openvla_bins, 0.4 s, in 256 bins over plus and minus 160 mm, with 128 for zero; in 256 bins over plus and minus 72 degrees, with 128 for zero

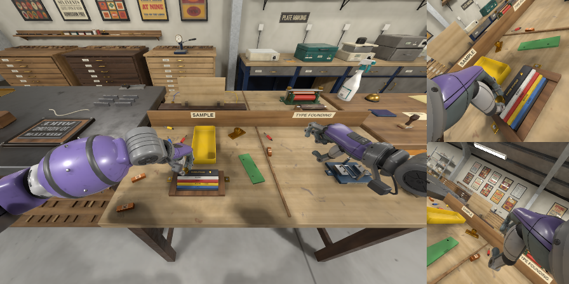R 306 8 457, -26 21 94, -33 -94 12, 28, tips 16 17 107, 16 76 108, 6 43 74, -10 40 66. L -100 98 516, -1 75 66, -41 60 -69, 15, tips 14 -29 124, 23 -59 125, 6 -60 125, -10 -43 56. Base. Head 0 42. Camera 1364, 0 -74 -67

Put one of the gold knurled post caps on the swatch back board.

128 128 128 128 128 128 75 128 128 128 128 128 128 128 128 128 128 128 128 128 129 127 128 178 172 0 128 128 128 128 128 128 128 128 128 128 128 128 128 128 128 128 128
